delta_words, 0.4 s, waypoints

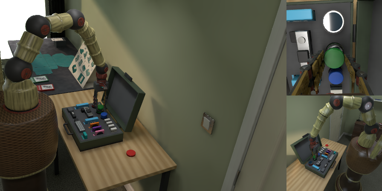R -187 1075 1765, 0 100 -1, 88 1 47, 50. Base. Camera 1209, 5 48 87, 99 -10 0

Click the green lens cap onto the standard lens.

R left 2 down 8 away 6 tipaway 0 close 7 B500500500
